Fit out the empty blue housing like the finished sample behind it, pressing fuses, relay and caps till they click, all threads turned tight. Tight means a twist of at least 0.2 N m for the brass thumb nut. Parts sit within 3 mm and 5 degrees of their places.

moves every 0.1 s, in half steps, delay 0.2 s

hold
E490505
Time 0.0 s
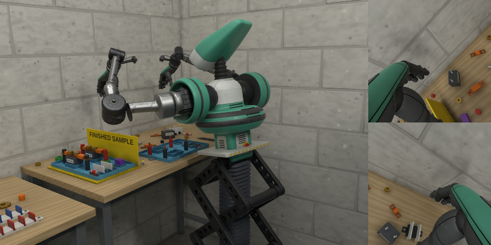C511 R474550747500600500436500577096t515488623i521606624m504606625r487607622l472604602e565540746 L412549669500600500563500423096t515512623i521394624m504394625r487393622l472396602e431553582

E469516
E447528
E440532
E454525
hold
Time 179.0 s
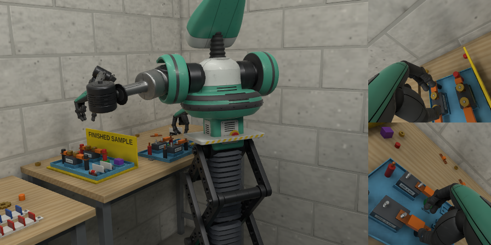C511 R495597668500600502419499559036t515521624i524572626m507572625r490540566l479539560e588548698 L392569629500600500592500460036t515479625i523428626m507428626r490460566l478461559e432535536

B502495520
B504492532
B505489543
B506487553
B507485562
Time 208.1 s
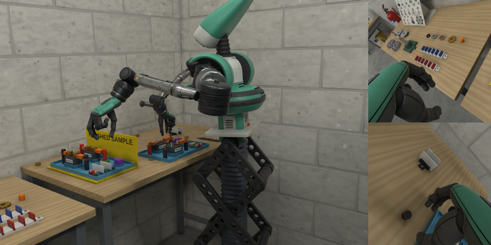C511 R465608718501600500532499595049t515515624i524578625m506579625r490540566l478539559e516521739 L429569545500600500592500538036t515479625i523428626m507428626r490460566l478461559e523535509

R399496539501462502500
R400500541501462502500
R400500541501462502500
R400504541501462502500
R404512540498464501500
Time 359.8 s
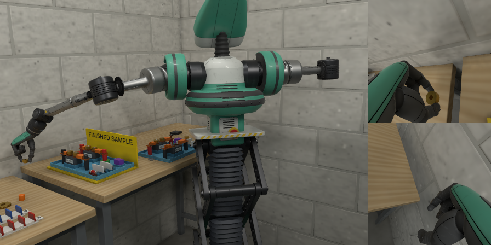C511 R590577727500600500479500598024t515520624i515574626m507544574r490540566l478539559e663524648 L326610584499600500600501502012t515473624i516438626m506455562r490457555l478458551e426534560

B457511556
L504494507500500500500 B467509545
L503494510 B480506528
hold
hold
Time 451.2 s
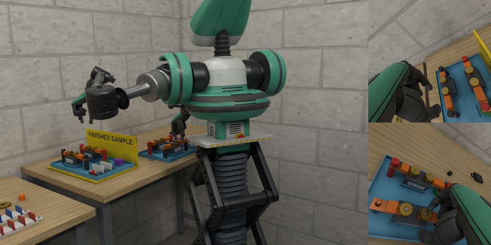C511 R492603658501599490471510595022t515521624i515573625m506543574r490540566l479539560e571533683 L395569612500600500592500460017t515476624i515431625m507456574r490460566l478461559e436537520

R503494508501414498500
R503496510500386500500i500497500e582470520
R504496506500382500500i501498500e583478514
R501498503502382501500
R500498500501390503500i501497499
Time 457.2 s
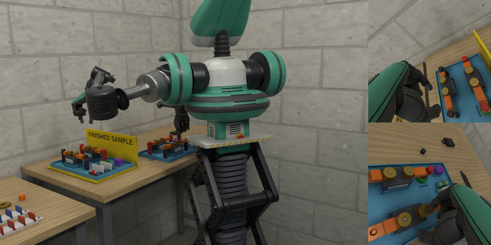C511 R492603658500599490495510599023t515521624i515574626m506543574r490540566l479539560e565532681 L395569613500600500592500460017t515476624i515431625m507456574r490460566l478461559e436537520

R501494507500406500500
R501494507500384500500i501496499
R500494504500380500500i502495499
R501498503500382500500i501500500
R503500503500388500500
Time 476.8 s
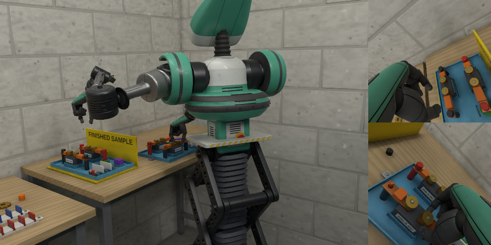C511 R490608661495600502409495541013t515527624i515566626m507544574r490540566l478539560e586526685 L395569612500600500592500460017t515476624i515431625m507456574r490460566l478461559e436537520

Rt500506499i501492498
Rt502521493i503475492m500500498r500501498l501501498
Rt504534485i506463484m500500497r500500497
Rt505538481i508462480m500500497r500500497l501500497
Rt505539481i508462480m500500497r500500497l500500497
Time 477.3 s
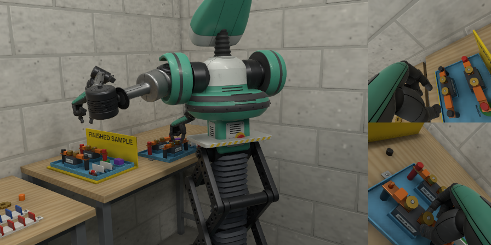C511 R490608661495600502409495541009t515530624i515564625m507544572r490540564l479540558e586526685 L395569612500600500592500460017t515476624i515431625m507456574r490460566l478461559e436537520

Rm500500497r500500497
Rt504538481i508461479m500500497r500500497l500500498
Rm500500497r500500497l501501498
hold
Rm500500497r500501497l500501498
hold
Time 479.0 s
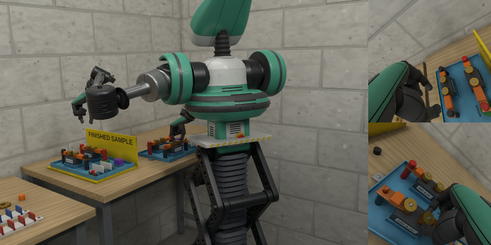C511 R490608661495600502418495557008t512531624i516564625m507545562r490543556l478542551e583529685 L395569612500600500592500460017t515476624i515431625m507456574r490460566l478461559e436537520

R502500501500516500500t509537481
R504500501500516500500
R503500503500516500500
R503500503501516498500t512537481
R504498501501516498500
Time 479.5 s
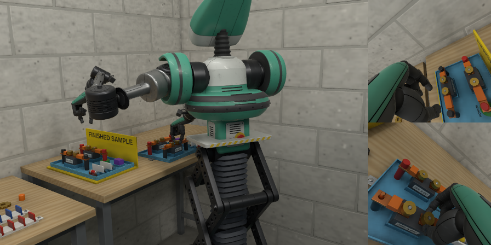C511 R490608661495600503428494569008t510531623i517564625m507545562r490543556l478542551e580531685 L395569612500600500592500460017t515476624i515431625m507456574r490460566l478461559e436537520

R504500501500512500500
R503500503500508500500
R504498501500508500500t515537481
R504500501500508500500
R502500501500500500500
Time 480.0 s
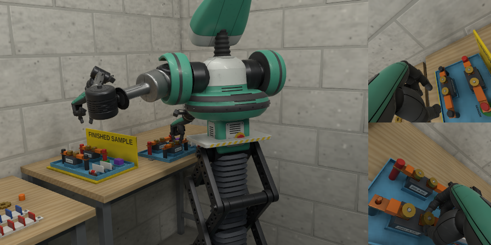C511 R490608661495600504433494574008t509532623i517564625m507545562r490543556l478542551e578533684 L395569612500600500592500460017t515476624i515431625m507456574r490460566l478461559e436537520

hold
Rt517537481
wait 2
R502498501500506500500
R502498501500512500500
Rt518538480
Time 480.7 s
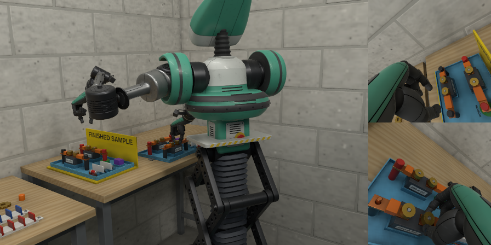C511 R490608661495600504433494574008t510532623i517564625m507545562r490543556l478542551e578533684 L395569612500600500592500460017t515476624i515431625m507456574r490460566l478461559e436537520

hold
hold
Rt510520493i502479492
Rt499500500i500499500
Rt500499500i500501500
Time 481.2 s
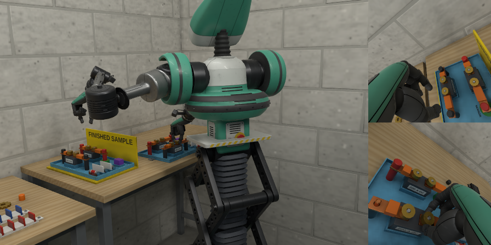C511 R490608661495600504436493577008t511531623i517564625m507545562r490543556l478542551e577533684 L395569613500600500592500460017t515476624i515431625m507456574r490460566l478461559e436537520

Rt500499500i500501500
Rt501499500i500501500
Rt501498500i500502500
Rt502491500i499508499m500499504r500498504l500498502
Rt503492500i498509499m500499506l500499503
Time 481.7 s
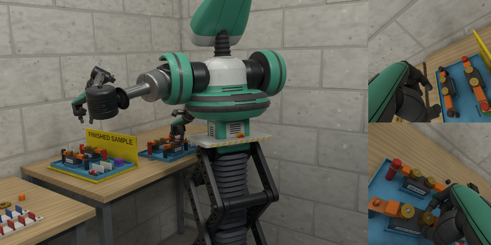C511 R490608661495600504437494577014t510528624i518568626m507545563r490543556l478542551e577533684 L395569612500600500592500460017t515476624i515431625m507456574r490460566l478461559e436537520

Rt503495501i498505500m499500507r500498507l501498506
Rt503499500i499499500m499500506l500500504
R500500500t502500500i499497500m500500505l500500502
Rt501500500m500499504r500500502l500500502
Rm500500502r500500502
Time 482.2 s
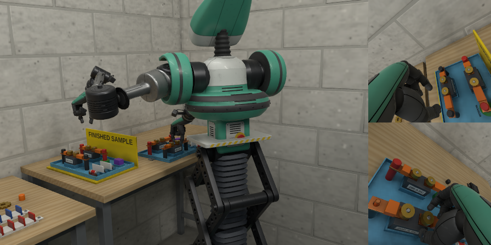C511 R490608661495600504437494577022t514522624i515573625m506544572r490541563l478540557e577533684 L395569612500600500592500460017t515476624i515431625m507456574r490460566l478461559e436537520

Rm500500501r500500502
Rm500500501r500500502l500500501
hold
R497500497500494500500
R493500491500484500500l501499501
R489498485500476500500
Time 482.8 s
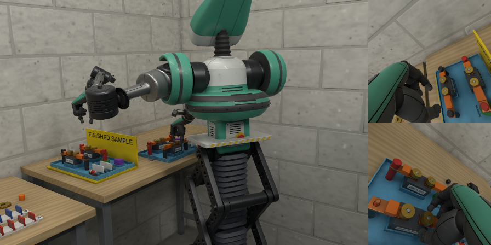C511 R490608661495600504436494576022t514521624i515573625m506543574r490541566l478540559e577533684 L395569612500600500592500460017t515476624i515431625m507456574r490460566l478461559e436537520

R489498485500474500500
R489500485500474500500
R489500485498474499500
R487500484499472497500
R487498484500472500500
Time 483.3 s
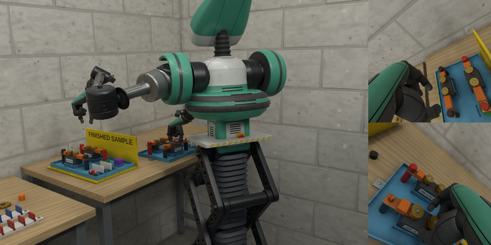C511 R487608657495600503420494560022t514521624i515573625m506543574r490541566l479539560e577531684 L395569612500600500592500460017t515476624i515431625m507456574r490460566l478461559e436537520

R487498484500474500500
R488498487500474500500
R492500488500480500500
R496500494500490500500
hold
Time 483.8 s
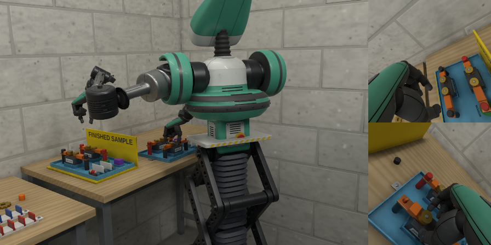C511 R484608653495600502408495540022t514521624i515573625m506543574r490541566l479539560e577528684 L395569612500600500592500460017t515476624i515431625m507456574r490460566l478461559e436537520

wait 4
R503500499
hold
hold
hold
Rt501504500i500496500
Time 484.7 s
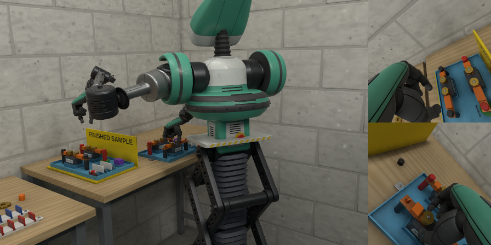C511 R484608653495600502408495539022t514521624i515573625m506543574r490541566l479539560e577528684 L395569612500600500592500460017t515476624i515431625m507456574r490460566l478461559e436537520

R497500501
Rt501504500i500496500
Rt500503500i500496500
Rt500503500i500496500
Rt500503500i500496500
Rt500503500i500495500
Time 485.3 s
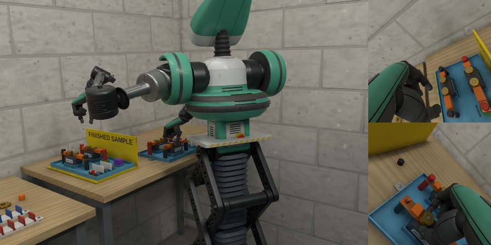C511 R483608653495600502408495539014t515527624i515567625m506543574r490541566l479539560e576528684 L395569612500600500592500460017t515476624i515431625m507456574r490460566l478461559e436537520

Rt500503500i499500500
Rt499500500i500498500
Rt501515496i503484495m500500498r500500498l500500499
R500498500500508500500t503529489i506469487m500500497r500500497l500500497
R500498500500518500500t505538481i508461479m500500497l501500497
R501498498500522500500m500500497r500500497
R501498498500522500500t505538481i508462479m500500497r500500497l501501497
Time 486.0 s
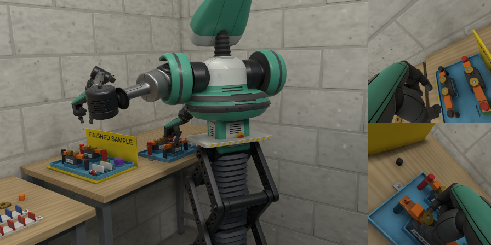C511 R483608653495600502410495544008t515530624i515564625m506543572r490540564l479539557e576529684 L395569612500600500592500460017t515476624i515431625m507456574r490460566l478461559e436537520

R500498500500522500500m500500497
R502498501500522500500m500500497r500500497l500500498
R502498501500522500500t509538481m500500497r500500497l500500498
R502498501500522500500
R502498501500522500500m500500497r500501497l500501498
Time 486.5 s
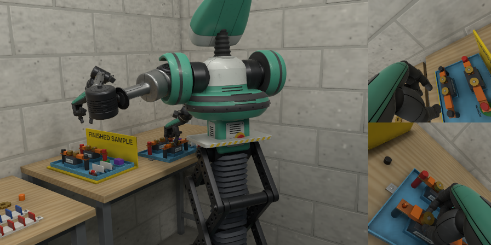C511 R483608653496600503422495562008t511531623i516564625m507544567r490540559l479540553e572532683 L395569612500600500592500460017t515476624i515431625m507456574r490460566l478461559e436537520

R502498501500522500500
R501498503500516500500t513538481i507462480m500501498
R501498503500512500500t514538481m500501498r499501499l500501499
R504498501500508500500
R504498501500508500500
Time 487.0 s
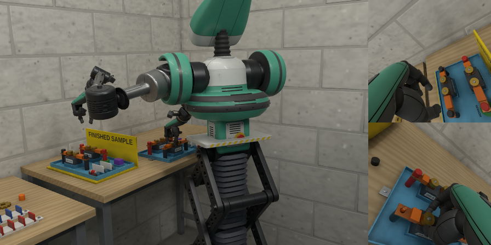C511 R483608653496600503432495573008t509531623i517563625m507545563r490542557l478541551e569534682 L395569612500600500592500460017t515476624i515431625m507456574r490460566l478461559e436537520

R504498501501508498500t516538481r500502499
R504498501501508498500
R504498501500510500500
R502500501500498500500t517538480i507463480
hold
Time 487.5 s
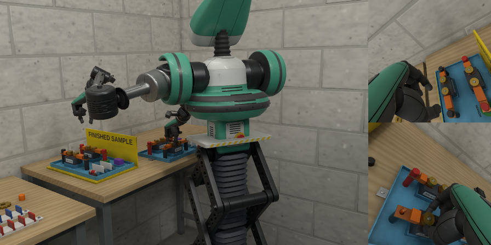C511 R483608652496600504436495577008t509531623i517563625m507545563r490543556l478541551e567535681 L395569612500600500592500460017t515476624i515431625m507456574r490460566l478461559e436537520

R502498501
hold
Rt517539480i507463481
Rt510523492i503478492
Rt501502500i500498500
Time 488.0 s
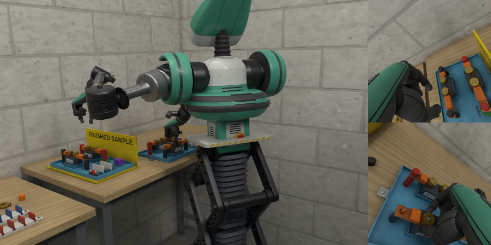C511 R483608653497600504433495574008t511531623i516564625m507545563r490543556l478541551e568535682 L395569612500600500592500460017t515476624i515431625m507456574r490460566l478461559e436537520

Rt500499500i500501500
Rt500499500i500501500
Rt501498499i500501499
Ri500501500
Rt502491500i499508500m500499504r500499502l500499502
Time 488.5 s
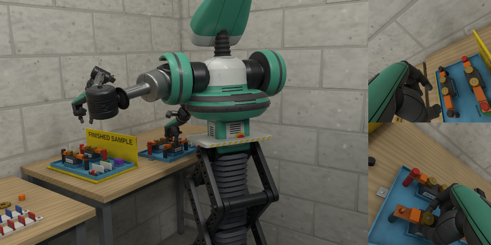C511 R483608653497600504434495575013t510528623i516567625m507545563r490543556l478541551e568535682 L395569612500600500592500460017t515476624i515431625m507456574r490460566l478461559e436537520

Rt503492501i499510500m500499506r500498506l500498505
Rt503494501i499506500m500500506r500499504l500499504
Rt503498501i499500500m500500506r500497504
Rm500500506r500498504l501500502
Ri500498500
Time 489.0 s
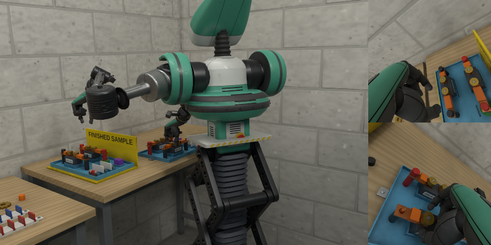C511 R483608653497600504434495575024t514520624i515575626m507544570r490541561l478540555e567535682 L395569612500600500592500460017t515476624i515431625m507456574r490460566l478461559e436537520

Rl500500502
Rr500500502l500500502
R500496500
R500492500
R500486500r500501501l500500501
R500480500
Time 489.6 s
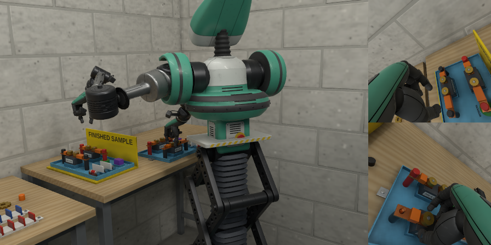C511 R483607653497600504434495575023t515520624i515573626m507544574r490540566l478540559e567534682 L395569612500600500592500460017t515476624i515431625m507456574r490460566l478461559e436537520

R500472504
R499466513l501499501
R493468534
R486480563498502499500
R480492589498504499500
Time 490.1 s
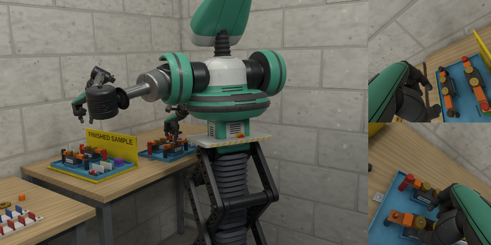C511 R482599657497600504434495575023t515520624i515573626m507544574r490540566l479539560e569530683 L395569612500600500592500460017t515476624i515431625m507456574r490460566l478461559e436537520

R479500601498504499500
R479500606498504499500
R479500608498504499500
R477502607
R477510605498502499500
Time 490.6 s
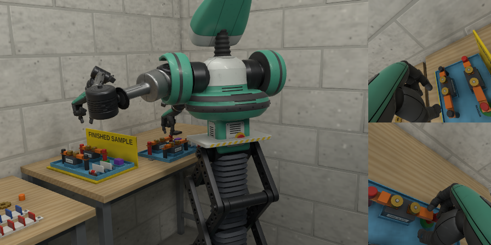C511 R477599681498600502437498577023t515520624i515573626m507544574r490540566l479539560e574528684 L395569612500600500592500460017t515476624i515431625m507456574r490460566l478461559e436537520

R476522603498504499500
R478538599
R481548591500504500500
R483550579
R487544566500502500500
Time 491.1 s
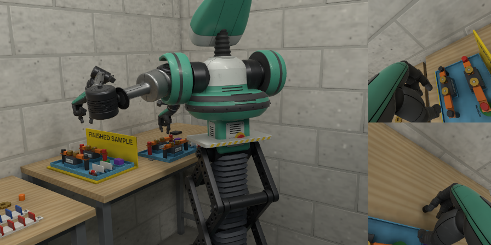C511 R471606708499600500439500579023t515520624i515573626m507544574r490540566l479539560e569533682 L395569612500600500592500460017t515476624i515431625m507456574r490460566l478461559e436537520

R490534548
R493522529
hold
R499502502
hold
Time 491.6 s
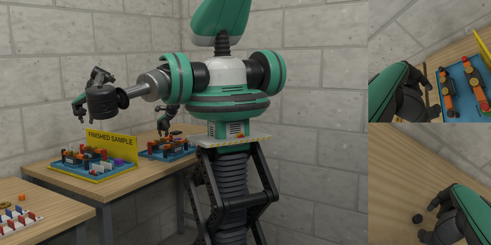C511 R468614719499600499439500580023t515520624i515573626m507544574r490540566l479539560e562538679 L395569612500600500592500460017t515476624i515431625m507456574r490460566l478461559e436537520

hold
R499502497t500503500i500497500
R496506499t501514497i501486497m500500499r500500498l500501498
R494510498501500498500t500503500i500497500m499500500r500500499l500500499
R494510498t500498500i500502500m500500501r500499500
R494510498m500500501r500500501l500500501
